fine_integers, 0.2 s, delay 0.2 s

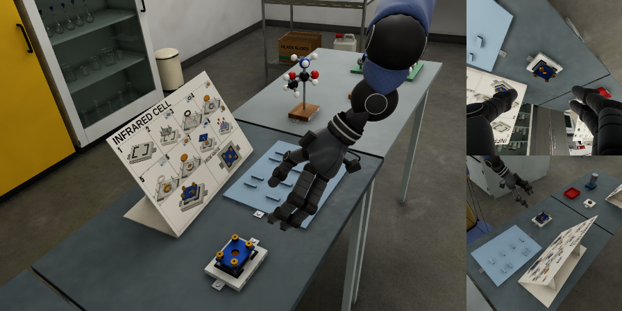R 736 203 177, 54 36 -76, -51 86 4, 100, tips 0 -62 176, 15 61 178, -15 60 178. Camera 491 718 684, 46 -69 -57, -86 -49 -10
73556,20260,17683,-6262,23738,2853,9991,0,-6189,17641,1517,6068,17775,-1517,6037,17809

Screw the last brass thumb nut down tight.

done
